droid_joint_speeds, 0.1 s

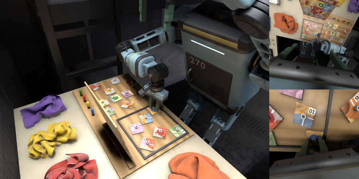R joints 89 26 -84 121 71 -97 78, 352 -65 35, 0 -1 -100, 25 -97 0, 28. L joints 149 0 -82 58 121 -115 68, 432 -19 479, 0 0 -100, 0 -100 0, 110. Torso joints 455. Base. Camera 786 416 637, -43 -67 -61, -84 54 1

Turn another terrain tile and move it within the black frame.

[0.00, 0.00, 0.00, 0.00, 0.00, 0.00, 0.00, 0.94, 0.00, 0.00, 0.00, 0.00, 0.00, 0.00, 0.00, 0.00, 0.000, 0.000, 0.000, 0.00]
